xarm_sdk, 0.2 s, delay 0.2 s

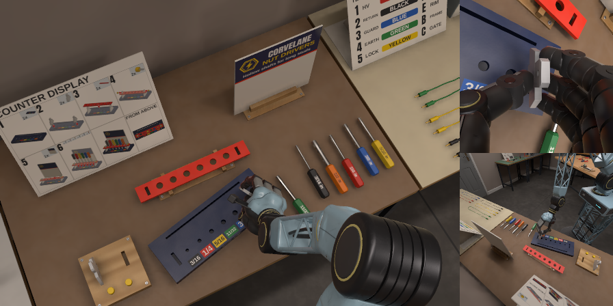R 669 180 900, 51 35 -78, 86 -27 44, 2, tips 0 -14 175, 30 12 177, 0 12 178, -30 10 178. Base. Camera 207 113 2275, 38 11 -92, 30 -95 1
arm.set_servo_cartesian([668.6, 180.2, 899.9, 150.6, -25.9, 86.2])
arm.set_gripper_position(12)
arm.move_thumb(0.0, -13.5, 175.0)
arm.move_index(30.3, 11.6, 177.4)
arm.move_middle(0.0, 11.9, 177.6)
arm.move_ring(-30.3, 10.3, 177.6)
base.move(0.0, 0.0, 0.0)

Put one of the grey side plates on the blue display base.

arm.set_servo_cartesian([684.8, 163.0, 890.3, 154.9, -34.3, 66.7])
arm.set_gripper_position(0)
arm.move_thumb(0.0, 6.4, 165.0)
arm.move_index(30.3, 1.4, 173.2)
arm.move_middle(0.0, -1.0, 171.7)
arm.move_ring(-30.3, 0.2, 173.1)
